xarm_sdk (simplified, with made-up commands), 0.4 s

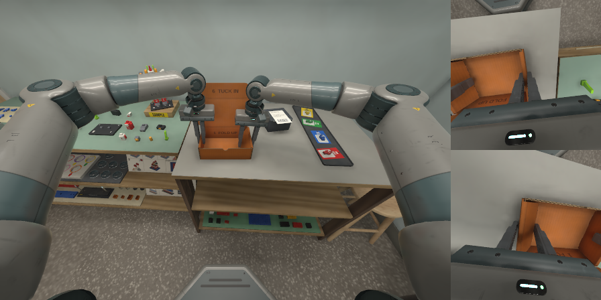R 645 -93 27, 0 7 -100, 0 100 7, 45. L 644 108 51, 0 0 -100, -1 100 0, 9. Base. Head 0 45. Camera 137 0 499, 71 0 -71, 0 -100 0
right.set_servo_cartesian([645.4, -93.1, 26.5, 175.9, 0.0, 180.0])
right.set_gripper_position(297)
left.set_servo_cartesian([643.9, 107.8, 51.4, 179.9, -0.1, -179.6])
left.set_gripper_position(60)
base.move(0.0, 0.0, 0.0)
head.move(0.1, 44.9)

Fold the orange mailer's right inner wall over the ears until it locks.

right.set_servo_cartesian([646.0, -130.1, 21.6, 180.0, -0.1, 180.0])
right.set_gripper_position(270)
left.set_servo_cartesian([643.8, 107.4, 50.7, 179.9, -0.2, -179.7])
left.set_gripper_position(54)
